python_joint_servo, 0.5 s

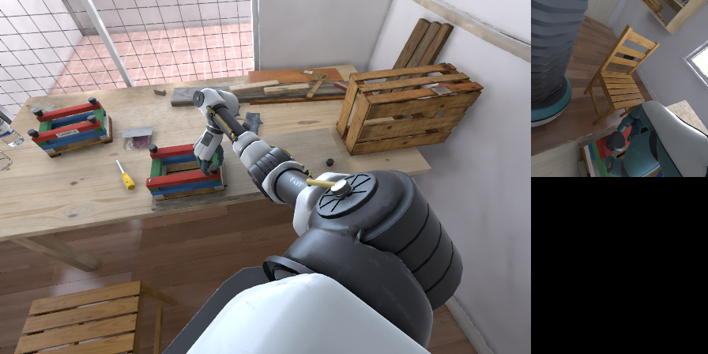R joints 38 23 59 56 -105 -95, 496 -335 157, 0 0 -100, -2 100 0, 26, tips 15 19 124, 15 76 125, 7 44 74, -10 40 66, -21 39 60. Torso joints 450. Base. Head -51 54. Camera 39 -62 793, 37 -45 -81, -77 -64 0
arm.servo_j([0.665, 0.410, 1.031, 0.972, -1.833, -1.665])
arm.gripper.move(0.026)
arm.move_thumb(0.015, 0.019, 0.124)
arm.move_index(0.015, 0.076, 0.125)
arm.move_middle(0.007, 0.044, 0.074)
arm.move_ring(-0.010, 0.040, 0.066)
arm.move_little(-0.021, 0.039, 0.060)
torso.move(0.450)
base.move(0.000, 0.000, 0.000)
head.move(-0.882, 0.939)

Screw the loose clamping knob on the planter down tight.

arm.servo_j([0.714, 0.388, 0.958, 0.921, -1.883, -1.771])
